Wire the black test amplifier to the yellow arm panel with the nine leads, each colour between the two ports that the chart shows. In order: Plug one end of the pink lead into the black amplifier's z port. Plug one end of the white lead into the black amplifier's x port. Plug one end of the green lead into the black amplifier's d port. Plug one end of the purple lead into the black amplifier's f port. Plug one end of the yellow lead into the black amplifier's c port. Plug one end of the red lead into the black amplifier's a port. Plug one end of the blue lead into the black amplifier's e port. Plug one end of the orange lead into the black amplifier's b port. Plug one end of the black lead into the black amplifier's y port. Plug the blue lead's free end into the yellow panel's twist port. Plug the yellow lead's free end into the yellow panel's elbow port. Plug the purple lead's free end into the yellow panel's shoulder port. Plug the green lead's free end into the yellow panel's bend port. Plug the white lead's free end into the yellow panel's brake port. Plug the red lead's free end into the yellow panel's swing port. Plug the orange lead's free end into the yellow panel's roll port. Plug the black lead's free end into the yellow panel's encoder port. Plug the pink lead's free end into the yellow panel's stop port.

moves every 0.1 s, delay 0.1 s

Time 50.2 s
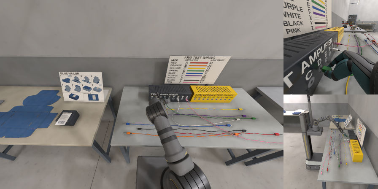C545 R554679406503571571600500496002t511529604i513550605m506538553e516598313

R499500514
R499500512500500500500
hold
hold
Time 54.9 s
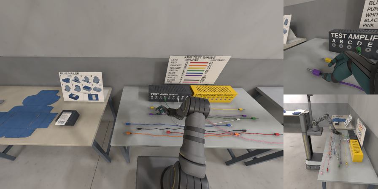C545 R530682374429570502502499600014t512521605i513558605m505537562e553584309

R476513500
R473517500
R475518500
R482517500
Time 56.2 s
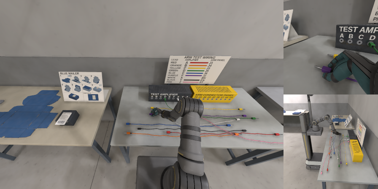C545 R520690374430571501502500600010t513524605i513555605m505537562e550589312

Rt500505500i500495500
Rt500505500i500494500
Rt500501499i500498499
Rt501505498i501494498m500500499
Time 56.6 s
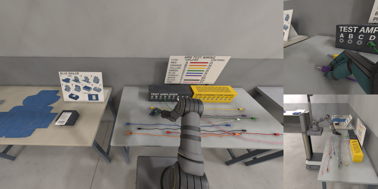C545 R520690374430571501502500600004t513527605i513551606m505537562e550589312

Rt501509497i502491497m500500497
Rt501511497i502490497
Rm500500497
Rm500500497
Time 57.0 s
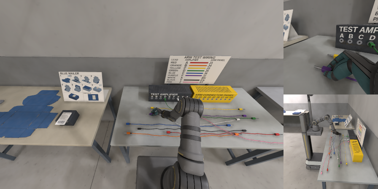C545 R520690374430571501502500600003t513528604i514550605m505537560e550589312

hold
Rm500500497
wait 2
R506489502m500500498
R513478504500502500500
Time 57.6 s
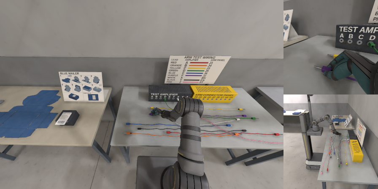C545 R520689374430571501502500600003t513528604i514550606m505537555e550588312

R524467507500506500500
R532462508500512500500m500501498
R535469509500518499500
R534478509500523499500
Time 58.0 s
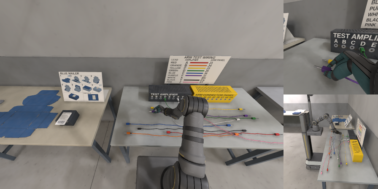C545 R528680376430571508511500599004t513528604i514550606m505538553e552581307

R532488508499526499500e494484491
R530494507499528499500
R530496507499528499500
R530496507499528498500
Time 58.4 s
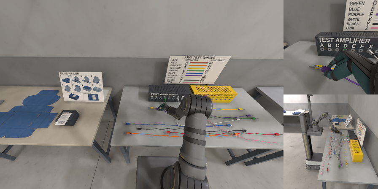C545 R536677379434572523534501594004t513528604i514550606m505538553e551578305

R529497507499528498500
R529497507499529498500
R529497508499529498500
R529497508499529498500
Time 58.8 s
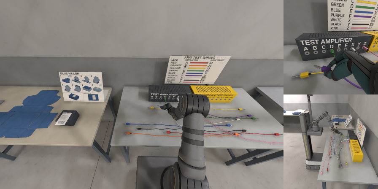C545 R546676382446573542562501578004t513528604i514550606m505538553e545575304

R529497508499528499500
R528496508499528499500
R528496508499529499500
R528497509499529499500
